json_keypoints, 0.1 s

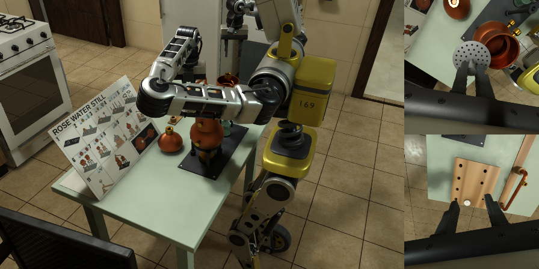R 300 -300 292, 1 0 -100, 93 37 1, 46. L 317 120 318, 0 1 -100, -91 -42 -1, 15. Base. Camera -114 1033 945, 30 -72 -62, -92 -39 0
{"right": {"points": [299.8, -300.2, 412.5, 269.9, -312.2, 292.3, 330.9, -288.1, 292.7]}, "left": {"points": [316.6, 118.8, 438.0, 301.3, 112.3, 317.9, 332.7, 126.8, 318.1]}, "base": [0.0, 0.0, 0.000]}

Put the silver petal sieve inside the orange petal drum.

{"right": {"points": [299.4, -300.4, 412.3, 269.6, -312.3, 292.1, 330.5, -288.2, 292.5]}, "left": {"points": [281.1, 87.8, 433.0, 269.0, 82.5, 313.0, 293.5, 94.4, 313.1]}, "base": [-0.1, 0.0, 0.000]}
